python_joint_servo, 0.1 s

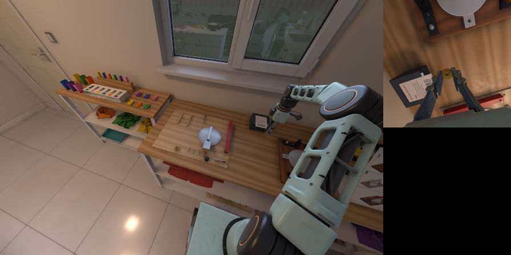R joints 24 58 25 66 -25 61 -84, 649 -124 107, 0 0 -100, -100 6 0, 27. Torso joints 396. Base. Camera -6 161 730, 62 22 -75, 33 -94 0
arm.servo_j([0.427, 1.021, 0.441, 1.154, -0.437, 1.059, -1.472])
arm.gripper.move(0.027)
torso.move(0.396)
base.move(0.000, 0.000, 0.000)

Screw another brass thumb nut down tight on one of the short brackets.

arm.servo_j([0.426, 1.020, 0.441, 1.155, -0.437, 1.059, -1.471])
arm.gripper.move(0.019)
base.move(0.000, -0.032, 0.000)
